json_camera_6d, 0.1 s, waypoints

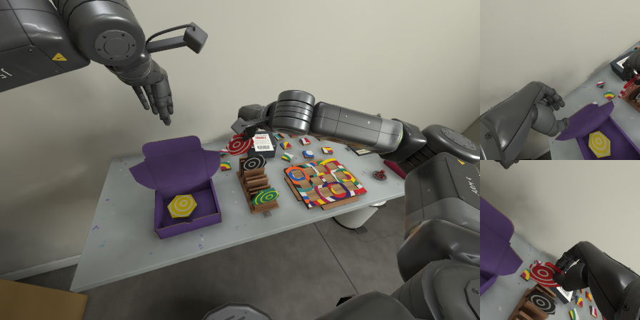R 12 -75 543, -17 49 86, -39 -83 39, 3, tips 15 37 124, 21 55 126, 4 56 125, -13 51 122, -28 52 109. L -169 -106 413, -3 66 75, 23 73 -64, 25, tips 15 -27 124, 21 -66 125, 4 -66 125, -12 -67 122, -28 -69 109. Base. Camera 545, 1 -73 -69
{"right": {"position": [0.012, -0.075, 0.543], "rotation": [-0.904, 0.265, -0.335, -0.390, -0.832, 0.395], "gripper": 0.003, "thumb": [0.015, 0.037, 0.124], "index": [0.021, 0.055, 0.126], "middle": [0.004, 0.056, 0.125], "ring": [-0.013, 0.051, 0.122], "little": [-0.028, 0.052, 0.109]}, "left": {"position": [-0.169, -0.106, 0.413], "rotation": [0.973, -0.152, 0.173, 0.228, 0.733, -0.641], "gripper": 0.025, "thumb": [0.015, -0.027, 0.124], "index": [0.021, -0.066, 0.125], "middle": [0.004, -0.066, 0.125], "ring": [-0.012, -0.067, 0.122], "little": [-0.028, -0.069, 0.109]}, "base": [0.000, 0.000, 0.000]}

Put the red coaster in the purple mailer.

{"right": {"position": [-0.008, -0.056, 0.524], "rotation": [-0.860, 0.313, -0.403, -0.457, -0.825, 0.332], "gripper": 0.000, "thumb": [0.017, 0.055, 0.118], "index": [0.020, 0.044, 0.122], "middle": [0.004, 0.052, 0.123], "ring": [-0.013, 0.049, 0.121], "little": [-0.027, 0.053, 0.109]}, "left": {"position": [-0.173, -0.100, 0.423], "rotation": [0.978, -0.131, 0.159, 0.203, 0.747, -0.632], "gripper": 0.018, "thumb": [0.015, -0.033, 0.123], "index": [0.021, -0.062, 0.125], "middle": [0.004, -0.064, 0.124], "ring": [-0.012, -0.066, 0.122], "little": [-0.028, -0.068, 0.109]}, "base": [0.000, 0.000, 0.000]}
